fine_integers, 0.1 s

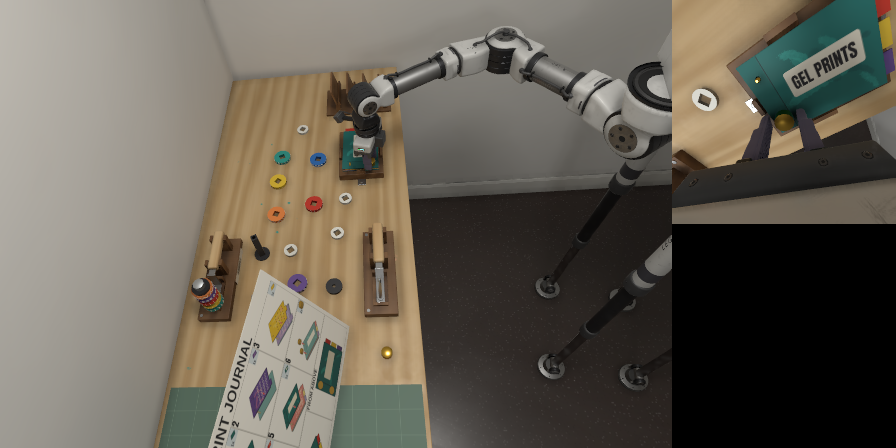R 819 -75 53, -2 -2 -100, -13 -99 2, 35. Base. Camera 640 749 1008, 20 -52 -83, -97 -20 -12
81915,-7499,5260,31155,-2041,-221,3492,0,0,0

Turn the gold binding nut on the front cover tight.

81913,-7497,5260,31213,-272,-204,1092,-5,-16,0
